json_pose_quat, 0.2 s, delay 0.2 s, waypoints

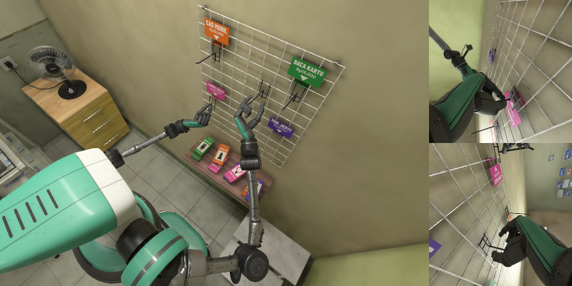R 601 -108 553, 79 5 62, -6 100 -1, 23, tips 15 20 124, 15 73 125, 6 43 74, -10 40 66, -21 39 60. L 585 111 374, 79 4 61, -5 100 0, 0, tips 15 -39 124, 16 -53 126, 6 -45 64, -10 -42 58, -22 -41 52. Base. Camera 101 -342 1131, 40 34 -85, 66 -75 1
{"right": {"position": [0.601, -0.108, 0.553], "rotation": [0.898, -0.016, 0.438, 0.024], "gripper": 0.023, "thumb": [0.015, 0.020, 0.124], "index": [0.015, 0.073, 0.125], "middle": [0.006, 0.043, 0.074], "ring": [-0.010, 0.040, 0.066], "little": [-0.021, 0.039, 0.060]}, "left": {"position": [0.585, 0.111, 0.374], "rotation": [0.897, -0.009, 0.441, 0.022], "gripper": 0.000, "thumb": [0.015, -0.039, 0.124], "index": [0.016, -0.053, 0.126], "middle": [0.006, -0.045, 0.064], "ring": [-0.010, -0.042, 0.058], "little": [-0.022, -0.041, 0.052]}, "base": [0.000, 0.000, 0.000]}

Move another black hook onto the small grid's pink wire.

{"right": {"position": [0.605, -0.108, 0.561], "rotation": [0.897, -0.017, 0.440, 0.024], "gripper": 0.014, "thumb": [0.016, 0.028, 0.124], "index": [0.015, 0.065, 0.125], "middle": [0.006, 0.043, 0.073], "ring": [-0.010, 0.040, 0.065]}, "left": {"position": [0.588, 0.111, 0.375], "rotation": [0.899, -0.008, 0.438, -0.001], "thumb": [0.016, -0.047, 0.122], "index": [0.018, -0.046, 0.123], "middle": [0.006, -0.044, 0.065], "little": [-0.021, -0.040, 0.053]}, "base": [0.001, 0.000, 0.000]}
